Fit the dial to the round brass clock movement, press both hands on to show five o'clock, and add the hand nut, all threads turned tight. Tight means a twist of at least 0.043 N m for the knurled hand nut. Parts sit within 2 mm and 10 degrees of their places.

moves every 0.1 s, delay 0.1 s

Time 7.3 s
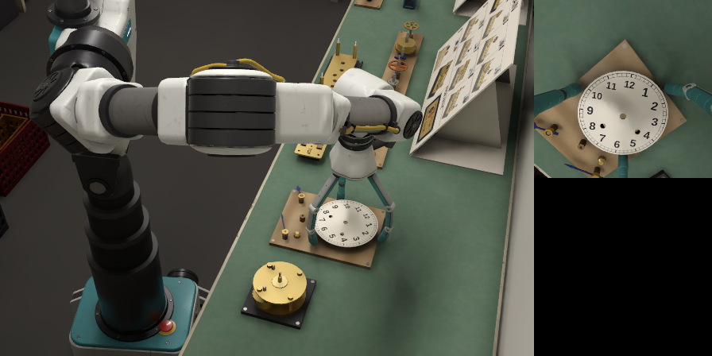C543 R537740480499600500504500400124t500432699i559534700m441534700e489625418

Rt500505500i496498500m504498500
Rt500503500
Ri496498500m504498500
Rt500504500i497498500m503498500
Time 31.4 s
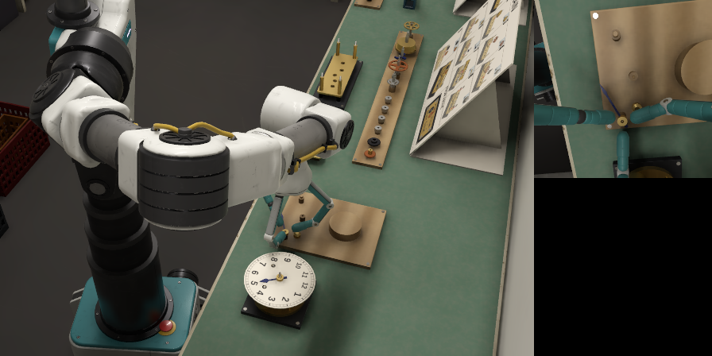C543 R509745475500600500559500419021t500483668i514508668m486508667e476635401

hold
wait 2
Rt500503500i497498500m502499500
Rt500505500i495497500m504498500
Rt500505500
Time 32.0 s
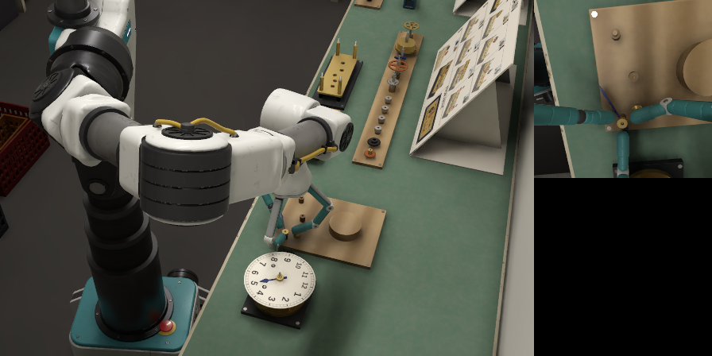C543 R509745475500600501559500419020t500484668i514508668m486508667e476635401

Rt500505500i495497500m504498501
Rt500505500i495497500m504498500
Rt500505500i495497500m504497500
Rt500501499i498499499m501499499
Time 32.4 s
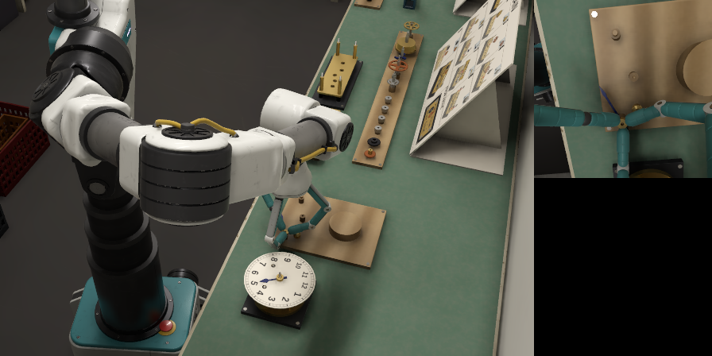C543 R509745475500600501559500419008t500490668i508505668m490506668e476635401

Rt500502498i496498497m504497497
Ri496498496
R499496501m503498498
R499491501i497499498m503499498
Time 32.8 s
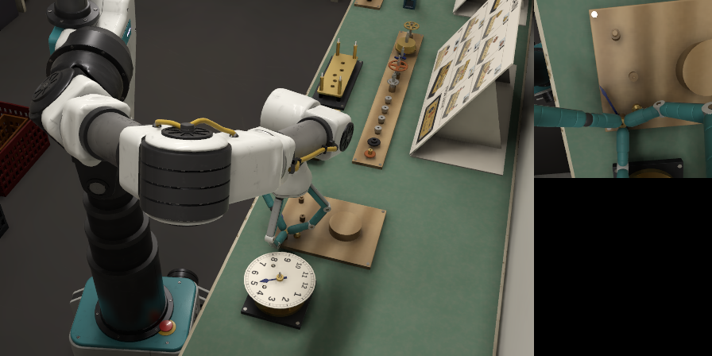C543 R509745475500600501559500419006t500492667i508504667m490505667e476634401

R498483498499505500500t500501499
R498475494499513500500i498499499
R497467486500527500500
R497464478500539500500
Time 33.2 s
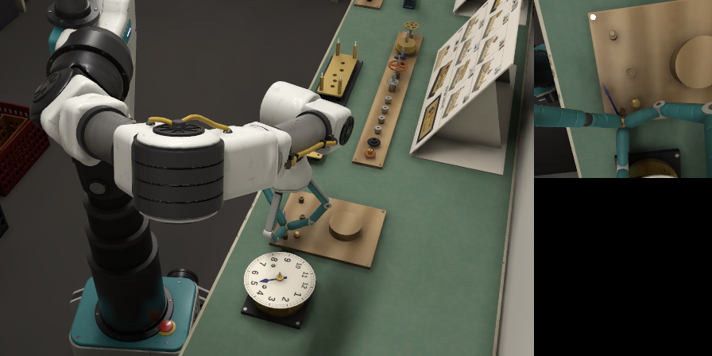C543 R509740474500600500554500416006t500491667i507504667m491505667e474632400

R496468473500548500500e461501479
R496476472500551500500e463505480
R497486472500552500500e468509483
R497492472499551501500t500502499i497498498e472511484
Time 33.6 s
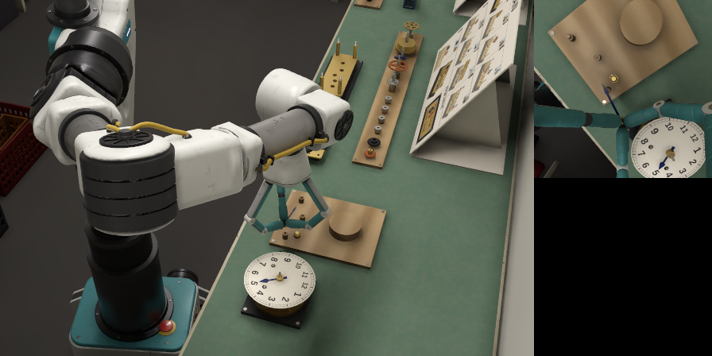C543 R508730465500600501505500400006t500491666i507504667m491505667e461631394

R497496472499551501500
R497498471499551500500
R497500472499552500500m503498499
R496503472499552500500
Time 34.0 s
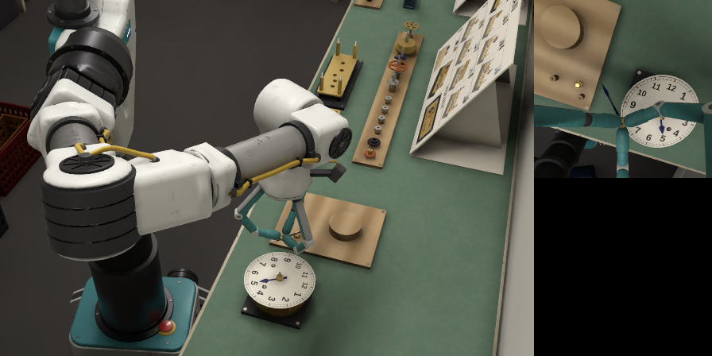C543 R507728454500600500445500417006t500491667i507504667m491505667e451635389

R496507472499552500500e475523486
R497510473499548500500
R498508482500534500500
hold
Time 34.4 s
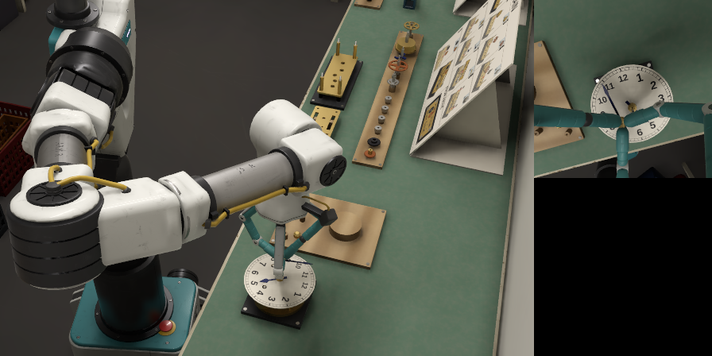C543 R506730444500600500406500465006t500491667i507504667m491505667e443642384

R499500499i498498499m502499499
R499499501499501500500
hold
hold
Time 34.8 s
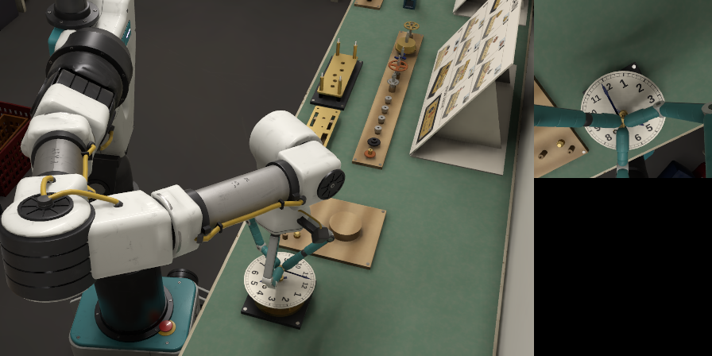C543 R506732441500600500402500480006t500491667i507504667m491505667e441643383

R499499502499499500500t500503498i497498498m503498498
R499500502500496500500t500505497i494496497m506497497
R499502502500494500500t500506496i493496495m507496496
R499503501500494499500
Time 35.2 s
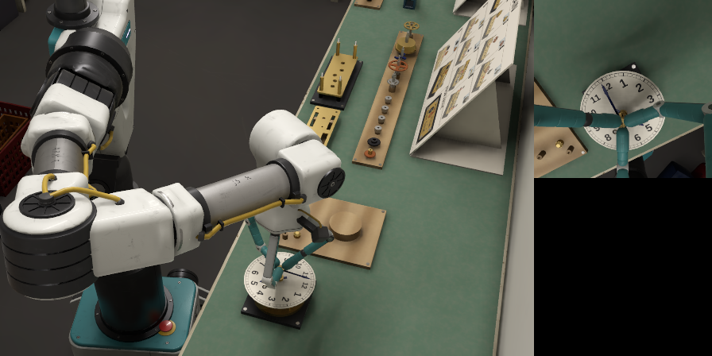C543 R506732442500600500402500478006t500491666i507504667m491505667e441643384

R499504501i493495495
R499505501
R499505501i493495496
R499505501t500507496i492495496m508495496
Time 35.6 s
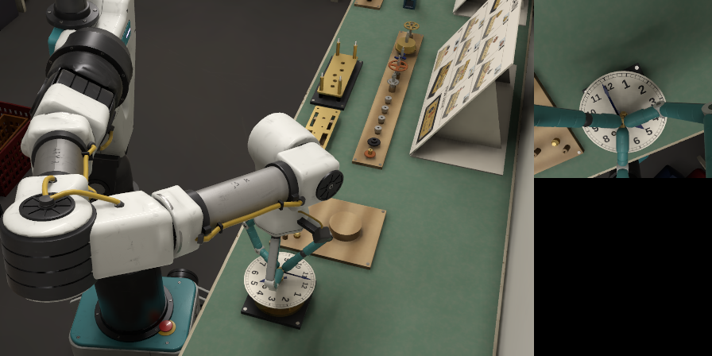C543 R506733442501600500404500473006t500491666i507504667m491505667e441644383

R499499501t500508495i491494496m510495495
hold
hold
R499499501
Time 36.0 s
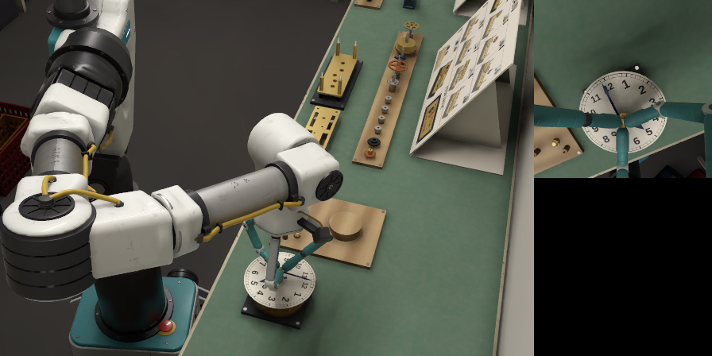C543 R506733442501600500404500473006t500491666i507504666m491505667e441644383

hold
hold
R499500501t500506497i494495497m507496497
R499502501
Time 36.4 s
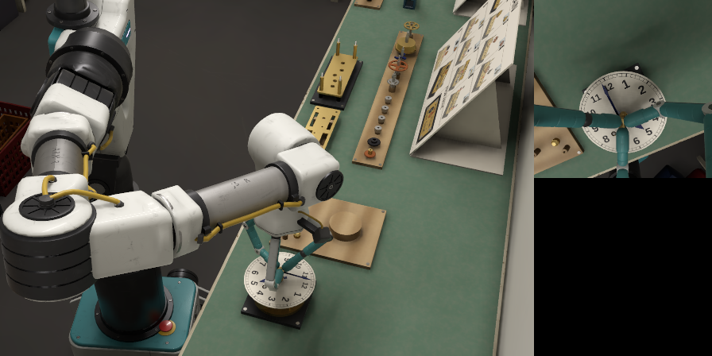C543 R506733441500600500404500473006t500491666i507504667m491505667e441644383

R499504501t500507496i493495496
R499506501t500508496i492494496m509495496
R499507501t500509495i491494496m510494495
R500499501
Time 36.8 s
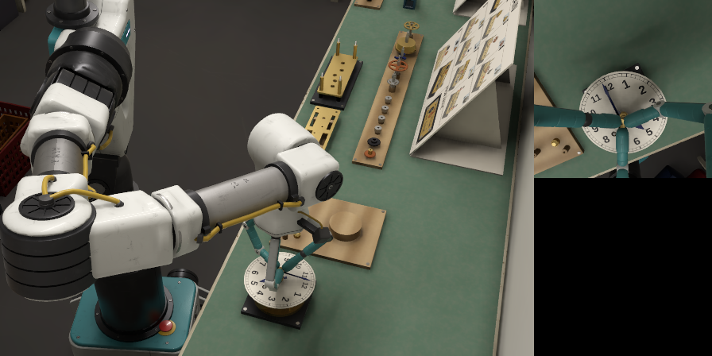C543 R506733442501600500404501473006t500491666i508504666m491505666e441644383

R499499501
R499499501t500509494
hold
hold
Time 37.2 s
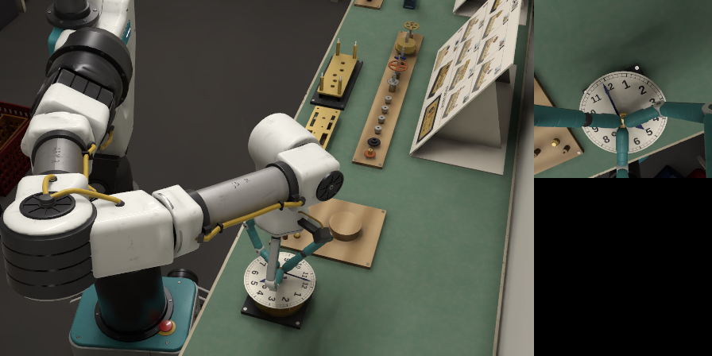C543 R506733442500600500404500473006t500491666i508504666m491505667e441643383

hold
hold
R499501501
hold
hold
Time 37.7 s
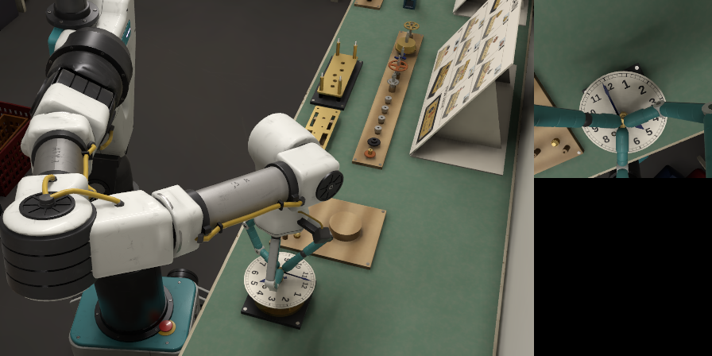C543 R506733442500600500404500473006t500491666i508504666m491505667e441643383

R499502501
hold
R499501501
R499500500
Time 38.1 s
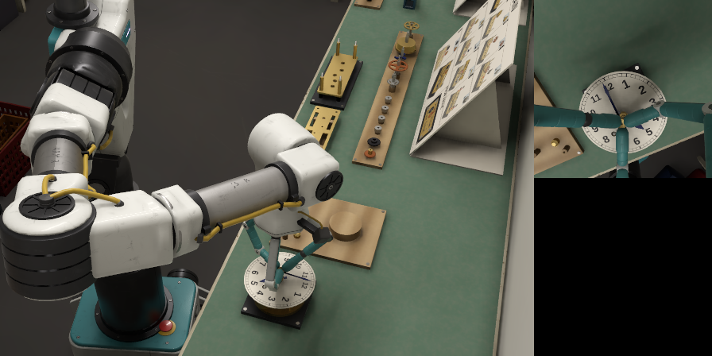C543 R506733442500600500404500473006t500491666i508504666m491505666e441643383

hold
R499499501
R498499502
R498499501
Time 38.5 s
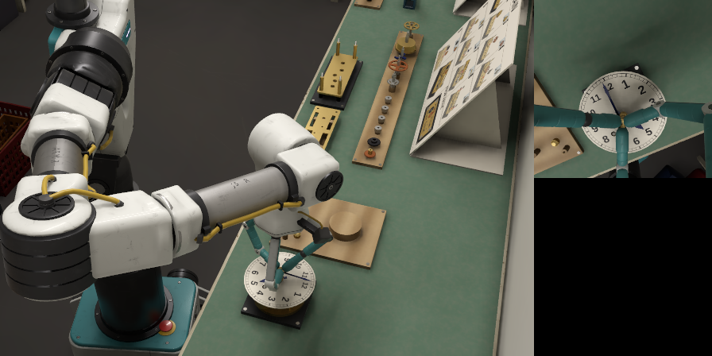C543 R506733441500600500404500473006t500491666i507504667m491504667e441644383

R499498502
R500498503
R500500503t500508496i491494495
R500501502t500505498i493495495m507495495
